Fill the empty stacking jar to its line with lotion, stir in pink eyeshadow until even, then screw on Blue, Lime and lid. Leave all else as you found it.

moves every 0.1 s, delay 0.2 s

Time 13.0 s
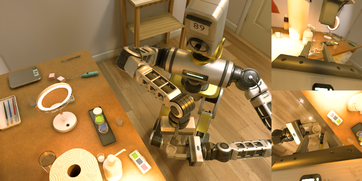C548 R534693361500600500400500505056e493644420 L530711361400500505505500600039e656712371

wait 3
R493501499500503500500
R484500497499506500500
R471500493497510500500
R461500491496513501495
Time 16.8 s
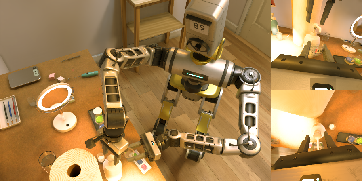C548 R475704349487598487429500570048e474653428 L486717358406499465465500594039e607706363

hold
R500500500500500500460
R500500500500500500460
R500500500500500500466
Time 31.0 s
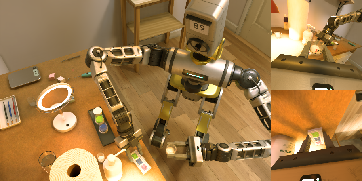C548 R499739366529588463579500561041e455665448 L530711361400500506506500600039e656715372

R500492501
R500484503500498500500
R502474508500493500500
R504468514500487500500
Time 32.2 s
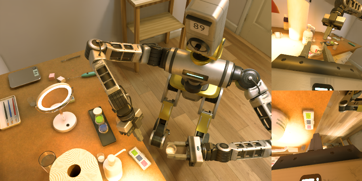C548 R504714374539588474555500584000e454660455 L530711361400500506506500600039e656715372

R498506499502504502500
R496512498504507505500
R495517497505510507500
R495521497506512508540
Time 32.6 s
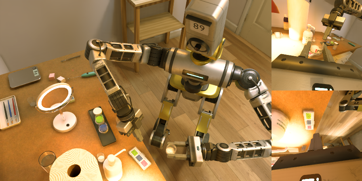C548 R503717374535590475559500581000e455659453 L530711361400500506506500600039e656715372

R494522497507513508540
R494522496507512508540
R496523496506509506520
R498523496503505503509
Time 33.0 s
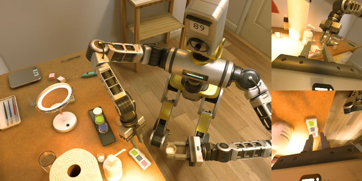C548 R501725372521595478572500570049e459656446 L530711361400500506506500600039e656715372

R498522495501502501500e504504489
R499520495
R500517497
R499513499
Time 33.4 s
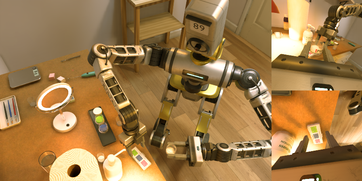C548 R500736370516597482576500565058e461658441 L530711361400500506506500600039e656715372

R499507499
hold
hold
R500500501500500500460
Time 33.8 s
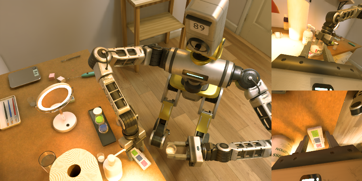C548 R500739370516597482576500565058e461660440 L530711361400500506506500600039e656715372

R500500501500500500460
R500500500500500500460
R500500500500500500490
R500500500500500500490
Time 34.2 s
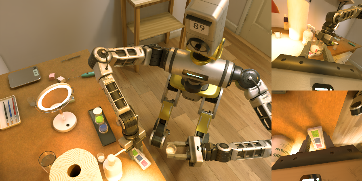C548 R500739370516597481576500565041e461660440 L530711361400500506506500600039e656715372

R500500500500500500490
hold
hold
hold
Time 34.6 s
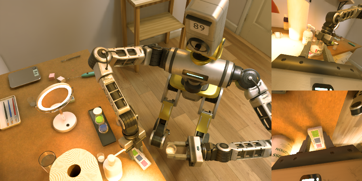C548 R500739370516597481576500565041e461660440 L530711361400500506506500600039e656715372

hold
R501493501
R503486503500499500500
R505480507500496500500
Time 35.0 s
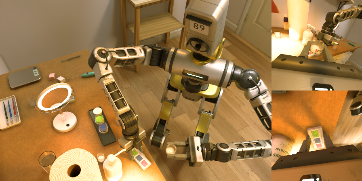C548 R500739370516597482576500565041e461660440 L530711361400500506506500600039e656715372

R507475511500493500500
R509468516500488500500
R511462520500484500500
R512459519501482500500e500487514
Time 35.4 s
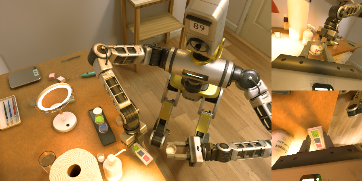C548 R502729374517597483571500571041e460656445 L530711361400500506506500600039e656715372

R513458515501482500500e504486508
R514458504500482500500e507487499
R514459493500481500500e512488489
R514464481501481500500
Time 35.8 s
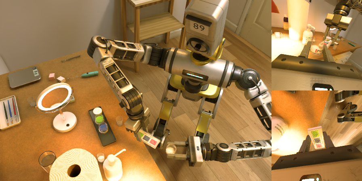C548 R508711381521597488549500587041e461650449 L530711361400500506506500600039e656715372

R513470471501482500500
R514475466500483500500
R514478467499483500500
R512482475499487500500
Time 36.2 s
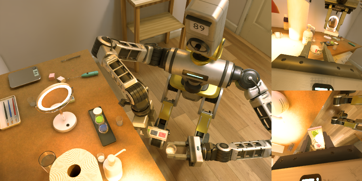C548 R514695369523597496520499598041e470647436 L530711361400500505505500600039e656715372

R509487484500492500500
R504493493500496500500
hold
hold
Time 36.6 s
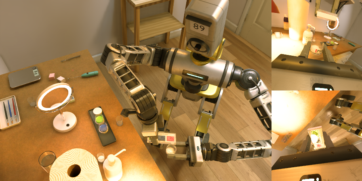C548 R518689362524597499506500600041e478647428 L530711361400500506506500600039e656715372

hold
hold
hold
hold
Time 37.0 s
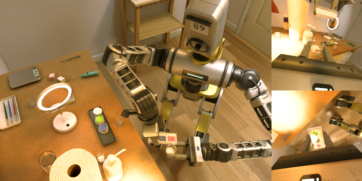C548 R518689362524597499505500600041e478647428 L530711361400500506506500600039e656715372

B498500503
B493500510
B485500521
R501499500 B477499532
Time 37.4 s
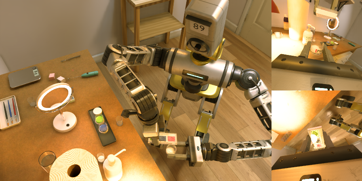C548 R519689362524597499505500600041e479647428 L531711361400500505505500600039e657715374

R502499500 B469499542
L501500500 B463498551
B457498559
R500500500 B452497566
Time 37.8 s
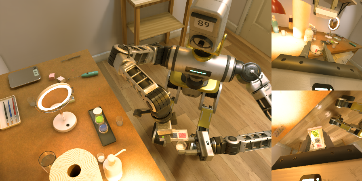C548 R537689368524597502492499600041e489647428 L549711369400500492492500600039e672715397

R501500500 B448497571
B446496575
L501500500 B445496577
B445496578
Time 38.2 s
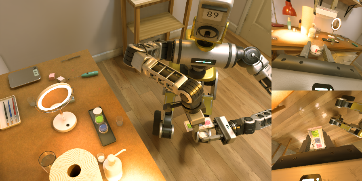C548 R566689383523597507471500596041e505647431 L577711386404500471471500596039e691715440

R500500500500499499500 B445496577
B446496575
B449496570
R499499500 L499500500 B454497564
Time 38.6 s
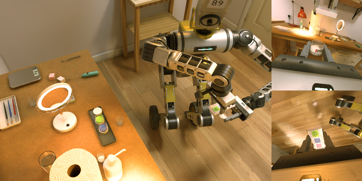C548 R590689403521597512451500587041e522647438 L600711408412500452452500588039e701715491

B460498557
B465499549
L499500499 B471499540
R499500499500501500500 B479499530
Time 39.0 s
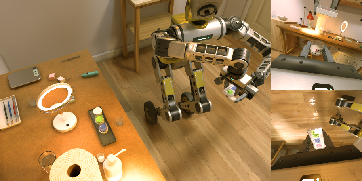C548 R609689427518597516434500575041e533647446 L618711435424500435435500576039e700715530

R499501499 B487499519
hold
R499500499 L499500499 B499501496
B500501485
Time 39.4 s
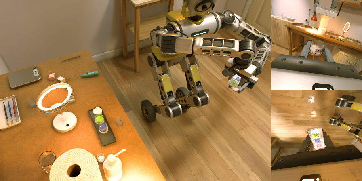C548 R613689435517597517430500571041e537647450 L621711443429500430430500571039e698715543

B500500474
R499500500 B500500463
L499500500 B500500453
L499500500 B499500445
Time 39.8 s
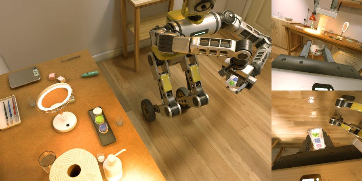C548 R606689433518597516434500575041e529647453 L615711441425500434434500575039e697715534

B499500437
R499500500 B500500431
L500500500 B500500427
B500500424
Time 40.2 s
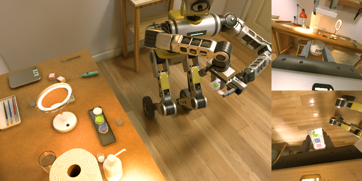C548 R585689429521597513448500586041e512647464 L595711436414500449449500586039e692715512

B500500423
B500500423
B500500426
B500500430
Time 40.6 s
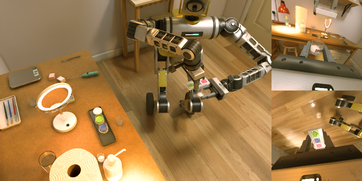C548 R557689431523597508470500595041e494647481 L569711434405500470470500595039e680715486

B500500435
B500500442
B500500451
R501500500 B500500461
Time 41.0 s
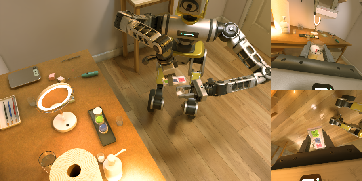C548 R530689438524597502492500600041e482647499 L542711439400500493493500600039e666715466

B500500471
L501500500 B500500482
R501500500 B500500492
L501500499
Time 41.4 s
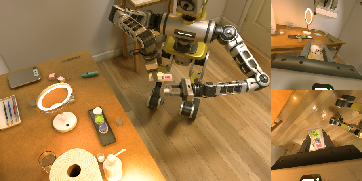C548 R521689443524597500501500600041e478647508 L533711443400500502502500600039e658715458

hold
hold
hold
L493503499500498500500
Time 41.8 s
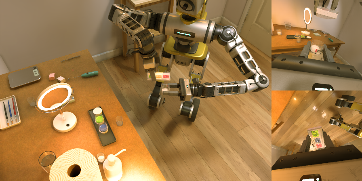C548 R520689443524597500502500600041e478647508 L532711443400500502502500600039e658715458

L483507497500496500500
L470512495500493500500
L459516493500491500500
L453517492500489500500
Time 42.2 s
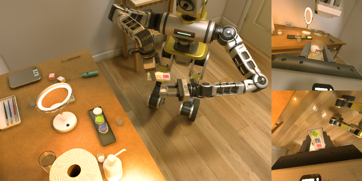C548 R520689443524597500502500600041e478647508 L525714442400500496496500600039e651714454

L451518492500488499500
L450517492500488499500
L450515492500488500500
L449513492500488500500
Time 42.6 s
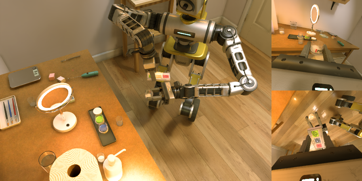C548 R520689443524597500502500600041e478647508 L506721439402500482482500598039e629710447

L449512492500489499500
L450511493500489499500
L454511494500489500500
L465508495500491500500
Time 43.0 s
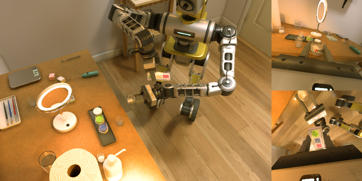C548 R520689443524597500502500600041e478647508 L484726435406500466466500594039e603712451

L478506496500494500500
L490503498
Le496496500
hold
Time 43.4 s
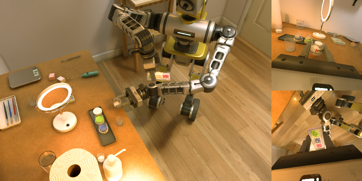C548 R520689443524597500502500600041e478647508 L471729434410500456456500590039e590715458

hold
hold
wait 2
L500506500
L501512500
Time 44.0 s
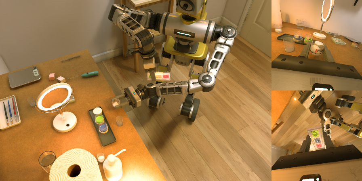C548 R520689443524597500502500600041e478647508 L470729434410500456456500590039e590713457

L501515500
L501514500
L500511501
L500507501500500500524
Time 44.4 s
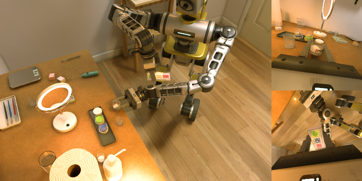C548 R520689443524597500502500600041e478647508 L471734434410500456456500590039e590717459

L500504500
hold
hold
hold
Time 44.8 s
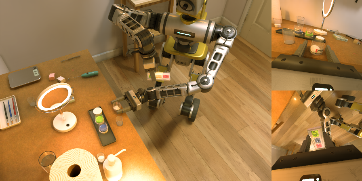C548 R520689443524597500502500600041e478647508 L471737434410500456456500590063e590719460

hold
R500505500 L507498504
R500512500 L515497508
R500517500 L522497511
R499520500 L527498516500501499500e527498487
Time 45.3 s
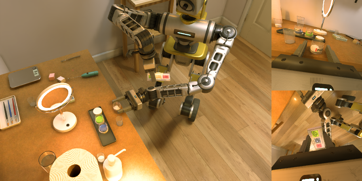C548 R520692443524597500502500600041e477648508 L474736436410500456456500590063e593719458

R499522501 L531503523500504500500e531501489
R499522501 L533508528500507500500e535506492
R499521500 L538508529500509500500e540506493
R499521500 L543504526500509500500e545502493
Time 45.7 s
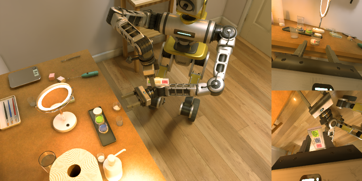C548 R520701444524597500502500600041e474652508 L487737445408500461461500592063e607720454

R500518500 L546496516500509501500e550495493
R500514500 L547487505500510501500e554487493
R500507500 L546480496500510500500
L543476490500510500500
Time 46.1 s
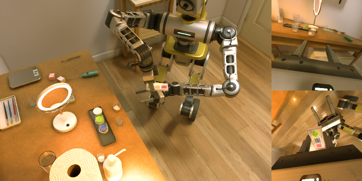C548 R520709443524597500502500600041e473655507 L507736452404500474474500596063e628718450

L541472487500510500500
L538471486500510501500
L528478490500507501500
L518487495500505500500
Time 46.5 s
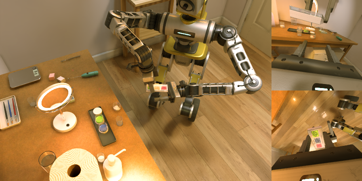C548 R520709444524597500502500600041e473655508 L525724447401499488488500599063e651712453

L513489496500504500500
L514491494500502499500
R500500500 L514490495499503500500
L515487496500504501500e506518517
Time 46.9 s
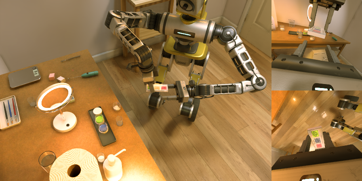C548 R520709444524597500502500600041e473655508 L533719445400501494494500600063e658721462

L519483496500505500500e508510514
L516481497499505500500e506502506
L498488499500504501500e495500496
L483496500e485499489
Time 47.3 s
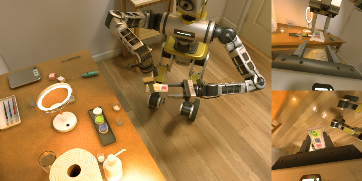C548 R520709444524597500502500600041e473655508 L540712443400500501501501600063e661725467

L479499501500500500500e484499489
L484500501
L492500500
hold
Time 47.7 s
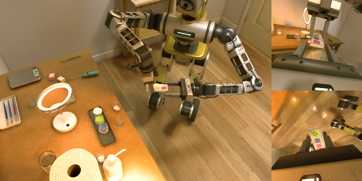C548 R520709444524597500502500600041e473655508 L532711443400500503503500600063e655725463

hold
L500500500500500500460
L500500500500500500460
L500500500500500500460
L500500500500500500490
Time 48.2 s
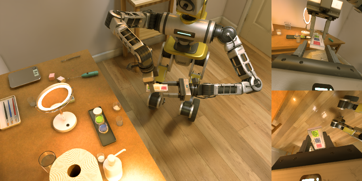C548 R520709444524597500502500600041e473655508 L532711443400500502502500600046e655725463

L500500500500500500490
L500500500500500500490
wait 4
R500500500500500500517
hold
hold
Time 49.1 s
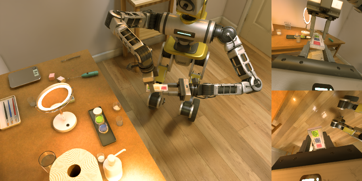C548 R520709444524597500502500600056e473655508 L532711443400500502502500600041e655725463

hold
R500498500500500502500
R498491500500500506500
R500486504500500510500
R507488514500500513500
